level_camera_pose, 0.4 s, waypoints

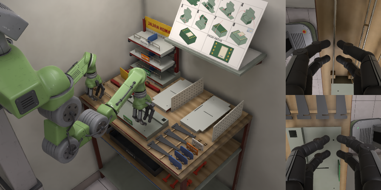R -61 1096 1111, 7 99 -14, -73 -4 -68, 13, tips 18 -14 146, 18 15 146, -18 14 146, -18 -14 147. L -345 1155 1387, 0 100 0, 74 0 67, 12, tips 18 14 147, 18 -14 147, -18 -14 147, -18 14 147. Base. Camera 2062, -4 64 77, 100 6 0
R485774528507599486427496432013t500500500i500500500m500500500r500500500 L414789597500600500574500567012t500500500i500500500m500500500r500500500 B500500500

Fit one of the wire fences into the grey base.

R517776503502600496426499433013i500501500 Lt500500499
